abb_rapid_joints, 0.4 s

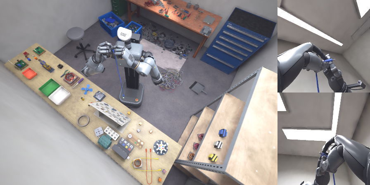R joints 77 42 -23 99 16 16 105, 425 4 913, -18 97 17, 15 -15 98, 0, tips 17 34 107, 25 56 109, 6 45 64, -14 43 57. L joints 86 42 -4 86 137 -46 -21, 445 11 909, -14 -98 -16, 6 15 -99, 0, tips 24 -40 124, 25 -63 125, 6 -40 65, -13 -37 59. Torso joints 732. Base. Camera 981 244 1517, -43 -5 -90, -17 99 2
T_ROB_R: MoveAbsJ [76.7,42.1,-23.4,99.2,15.7,16.2,104.6], vmax, fine, tool0;
T_ROB_R: g_MoveTo 0.3;
T_ROB_R: Set_thumb [17.1,33.8,106.8];
T_ROB_R: Set_index [24.8,56.4,108.9];
T_ROB_R: Set_middle [5.6,44.8,63.7];
T_ROB_R: Set_ring [-13.6,42.9,56.7];
T_ROB_L: MoveAbsJ [85.6,42.4,-4.3,86.2,137.1,-45.7,-20.7], vmax, fine, tool0;
T_ROB_L: g_MoveTo 0.0;
T_ROB_L: Set_thumb [23.7,-39.7,123.6];
T_ROB_L: Set_index [24.9,-63.0,125.0];
T_ROB_L: Set_middle [5.6,-39.9,64.9];
T_ROB_L: Set_ring [-13.0,-37.4,59.2];
Set_torso [731.6];
Set_base [0.0,0.0,0.0];

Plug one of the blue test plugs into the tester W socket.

T_ROB_R: MoveAbsJ [76.3,42.4,-23.2,99.2,15.8,16.6,104.6], vmax, fine, tool0;
T_ROB_R: g_MoveTo 1.6;
T_ROB_R: Set_thumb [17.2,32.4,106.9];
T_ROB_R: Set_index [24.8,57.7,109.1];
T_ROB_R: Set_middle [5.6,44.8,63.6];
T_ROB_R: Set_ring [-13.5,42.9,56.7];
T_ROB_L: MoveAbsJ [85.7,42.4,-4.3,86.3,137.1,-45.5,-20.6], vmax, fine, tool0;
T_ROB_L: Set_thumb [27.3,-60.6,114.7];
T_ROB_L: Set_index [23.9,-46.6,118.9];
T_ROB_L: Set_middle [5.6,-39.4,65.2];
T_ROB_L: Set_ring [-12.6,-36.9,59.6];
